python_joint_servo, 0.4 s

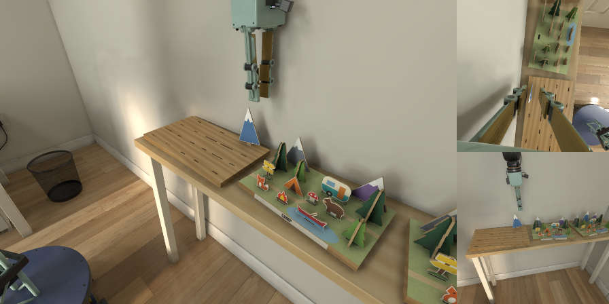R joints -31 55 91 -9 31 72, 793 427 973, 9 -5 -99, -54 -84 -1, 36. Torso joints 307. Camera 844 -232 1184, -18 82 -54, 98 21 0
arm.servo_j([-0.543, 0.954, 1.595, -0.166, 0.546, 1.250])
arm.gripper.move(0.036)
torso.move(0.307)

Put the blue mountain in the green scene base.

arm.servo_j([-0.629, 0.959, 1.676, -0.367, 0.467, 1.499])
